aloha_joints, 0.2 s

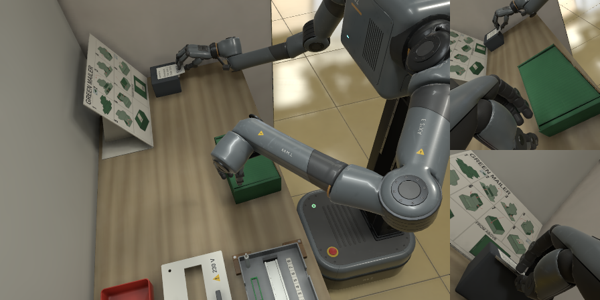R joints 3 22 16 60 -31 24 43, 603 -530 882, 74 -14 -66, 67 -1 75, 2, tips 17 39 123, 24 58 124, 6 58 124, -13 53 120. L joints 45 63 -55 112 89 -60 -27, 506 135 968, -8 10 -99, -20 97 11, 21, tips 16 -28 123, 25 -66 124, 6 -66 124, -14 -67 121. Torso joints 751. Base. Camera 553 726 1776, -3 -65 -76, -98 19 -12
[0.783, 1.106, -0.955, 1.960, 1.553, -1.041, -0.479, 0.22, 0.016, -0.028, 0.123, 0.025, -0.066, 0.124, 0.006, -0.066, 0.124, -0.014, -0.067, 0.121, 0.047, 0.378, 0.283, 1.043, -0.534, 0.414, 0.752, 0.02, 0.017, 0.039, 0.123, 0.024, 0.058, 0.124, 0.006, 0.058, 0.124, -0.013, 0.053, 0.120, 0.751, 0.000, 0.000, 0.000]

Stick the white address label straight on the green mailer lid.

[0.784, 1.105, -0.956, 1.958, 1.554, -1.042, -0.479, 0.22, 0.016, -0.028, 0.123, 0.025, -0.066, 0.124, 0.006, -0.066, 0.124, -0.015, -0.066, 0.121, 0.049, 0.380, 0.280, 1.037, -0.534, 0.411, 0.754, 0.00, 0.018, 0.047, 0.121, 0.023, 0.051, 0.123, 0.006, 0.056, 0.124, -0.013, 0.053, 0.121, 0.751, 0.000, 0.000, 0.000]
